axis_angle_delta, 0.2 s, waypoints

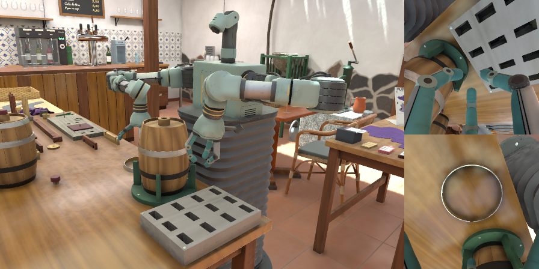R 342 -189 100, 0 0 -100, -50 86 0, 142, tips 0 -109 127, 95 55 129, -93 54 130. L 392 273 196, 0 -25 -97, 0 97 -25, 34, tips 0 25 147, 21 -12 147, -21 -12 147. Base. Camera 970 926 545, -63 -72 -30, -76 65 3

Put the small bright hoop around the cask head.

right position: 0.0 0.2 -4.3; rotation: -0.82 0.57 0.08 0.9; thumb: 0.0 0.5 0.4; index: -0.5 -0.3 0.3; middle: 0.5 -0.2 0.3
left position: 0.0 0.0 0.0; rotation: 0.00 -0.14 -0.99 0.7; gripper: 3.4; thumb: 0.0 0.0 0.0; index: 0.0 0.0 0.0; middle: 0.0 0.0 0.0
base: 0.0 0.0 -0.1
